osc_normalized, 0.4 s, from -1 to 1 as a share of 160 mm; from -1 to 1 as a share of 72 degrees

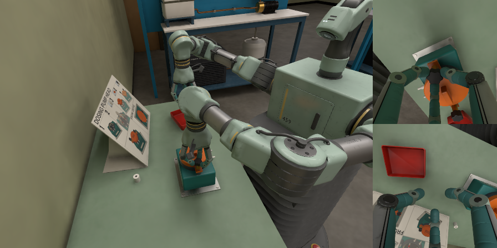R 329 -400 210, 0 1 -100, 46 89 1, 43, tips 0 -30 146, 25 15 147, -25 15 147. L 445 -103 146, 0 0 -100, 98 -21 0, 22, tips 0 19 145, 17 -10 146, -16 -10 146. Base. Camera 679 316 669, -35 -72 -60, -88 48 -7

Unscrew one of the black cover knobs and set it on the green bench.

[0.000, 0.000, 0.000, 0.000, 0.000, 0.000, 0.39, 0.000, 0.000, 0.000, 0.000, 0.000, 0.000, 0.000, 0.000, 0.000, 0.001, -0.002, 0.001, -0.001, 0.001, 0.696, 0.90, 0.000, 0.000, 0.000, 0.000, 0.000, 0.000, -0.009, 0.004, 0.002, 0.000, 0.000, 0.000]
